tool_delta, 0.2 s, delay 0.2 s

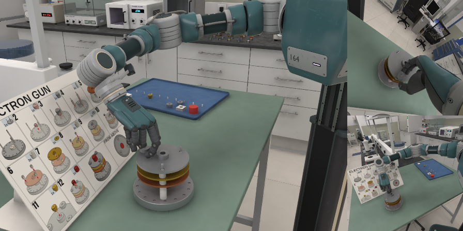R -81 406 705, 1 100 -2, 87 -1 -49, 30, tips 15 24 124, 24 68 125, 6 70 125, -10 40 66, -21 39 60. Base. Camera 523, 0 41 91, 100 1 0

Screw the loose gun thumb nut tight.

R501500501500500501491t500505500i500496501m500495500r500500500l500500500 B500500500
